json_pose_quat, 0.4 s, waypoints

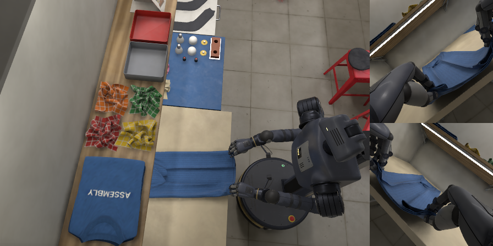R 403 -115 71, 53 15 -83, 80 23 56, 0, tips 15 36 125, 23 50 126, 5 51 126, -13 47 122, -27 49 110. L 417 71 70, 52 -17 -83, -79 26 -55, 0, tips 14 -38 125, 18 -52 126, 5 -51 126, -13 -48 122, -28 -49 110. Base. Camera 716 411 1784, -3 -39 -92, -100 3 1
{"right": {"position": [0.403, -0.115, 0.071], "rotation": [0.175, 0.577, 0.764, 0.232], "gripper": 0.000, "thumb": [0.015, 0.036, 0.125], "index": [0.023, 0.050, 0.126], "middle": [0.005, 0.051, 0.126], "ring": [-0.013, 0.047, 0.122], "little": [-0.027, 0.049, 0.110]}, "left": {"position": [0.417, 0.071, 0.070], "rotation": [0.169, -0.560, 0.776, -0.234], "gripper": 0.000, "thumb": [0.014, -0.038, 0.125], "index": [0.018, -0.052, 0.126], "middle": [0.005, -0.051, 0.126], "ring": [-0.013, -0.048, 0.122], "little": [-0.028, -0.049, 0.110]}, "base": [0.000, 0.000, 0.000]}

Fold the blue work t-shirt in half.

{"right": {"position": [0.427, -0.114, 0.096], "rotation": [0.149, 0.584, 0.774, 0.196], "thumb": [0.018, 0.063, 0.114], "index": [0.020, 0.036, 0.120], "middle": [0.005, 0.044, 0.122]}, "left": {"position": [0.436, 0.072, 0.095], "rotation": [0.143, -0.568, 0.786, -0.199], "thumb": [0.017, -0.062, 0.115], "index": [0.019, -0.037, 0.120], "middle": [0.005, -0.044, 0.122], "ring": [-0.013, -0.047, 0.122], "little": [-0.028, -0.050, 0.110]}}
